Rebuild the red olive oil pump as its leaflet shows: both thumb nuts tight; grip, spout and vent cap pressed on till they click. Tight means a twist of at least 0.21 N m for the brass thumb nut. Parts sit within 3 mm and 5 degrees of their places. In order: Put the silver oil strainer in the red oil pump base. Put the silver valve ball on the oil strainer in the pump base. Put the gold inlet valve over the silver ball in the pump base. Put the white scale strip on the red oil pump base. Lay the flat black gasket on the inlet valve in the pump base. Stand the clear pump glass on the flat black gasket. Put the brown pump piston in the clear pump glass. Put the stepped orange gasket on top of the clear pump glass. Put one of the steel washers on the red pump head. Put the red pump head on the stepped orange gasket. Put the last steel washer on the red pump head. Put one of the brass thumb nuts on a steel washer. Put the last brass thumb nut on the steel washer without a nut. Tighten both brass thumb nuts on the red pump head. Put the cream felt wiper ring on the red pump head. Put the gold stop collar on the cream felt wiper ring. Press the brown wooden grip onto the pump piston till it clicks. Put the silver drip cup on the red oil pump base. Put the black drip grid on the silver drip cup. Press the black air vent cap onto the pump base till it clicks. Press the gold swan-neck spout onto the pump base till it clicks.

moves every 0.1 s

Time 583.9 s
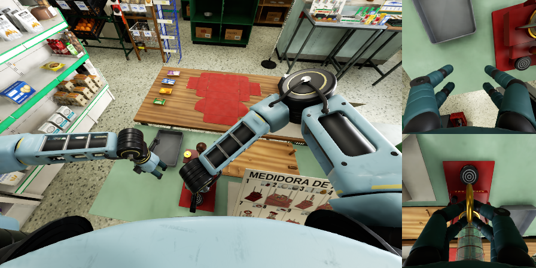C557 R499638280501599514401499514000t518497629i519507630m481511630r481491630e559550304 L453636293500600500592500462054t518535631i519465632m481464632r481535631e385557268

Rt500497500i500503500m500502500r500498500
Rt500496500i500505500m500504500r500496500
Rt500488500i500510500m500510500r500490499
Rt500486501i500510501m500513501r500487500
Rt500488501i500508501m500507501r500492500
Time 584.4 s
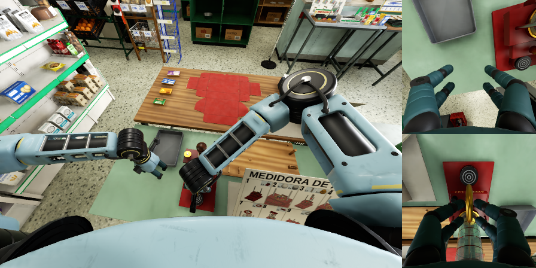C557 R499638280501599514401499514017t518484630i519517630m481522631r481480631e559550305 L453636293500600500592500462054t518535631i519465632m481464632r481535631e385557268

Ri500505501m500501501
Rm500498500
hold
Rt500499500
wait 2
R501491499 L494495501
R501482499 L487491504
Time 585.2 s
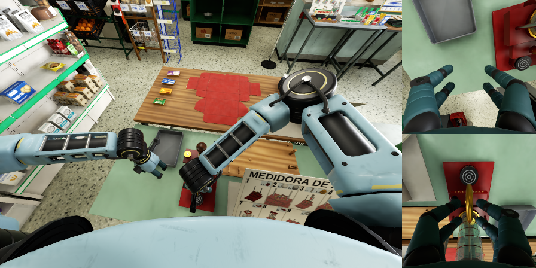C557 R499638280501599514401499514025t518479631i519520631m481521631r481479631e559549304 L453636293500600500592500462054t518535631i519465632m481464632r481535631e384557268

R501475499 L481488505
R501470498499500500500 L480487506
R502462496498502500500 L479486506
R502453495497504500500 L480486507
R503445493496506500500 L481488506
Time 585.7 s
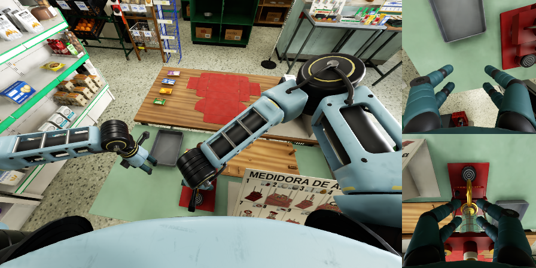C557 R499622279501599512401499516025t518479631i519521631m481521631r481479631e563541304 L443630296501600500592500462054t518535631i519465632m481464632r481535631e380554259

R504441492495507500500 L483489505
R505440493495508500500 L489493502
R506440494495510500500
R508441496495511501500
R509444497495512501500 L501499500
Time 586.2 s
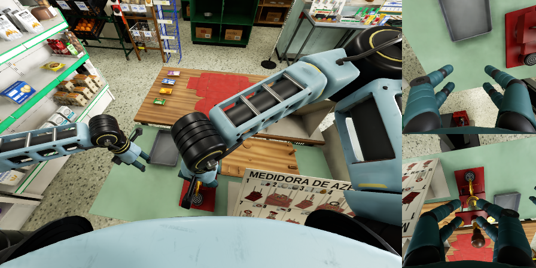C557 R501596276501600505404499529026t518479631i519521631m481521631r481479631e572530301 L438627298500600500592500462054t518535631i519465632m481464632r481535631e378553255

R509452497495511501500
R507463497496508500500
R504478498498505500500
hold
R501497499
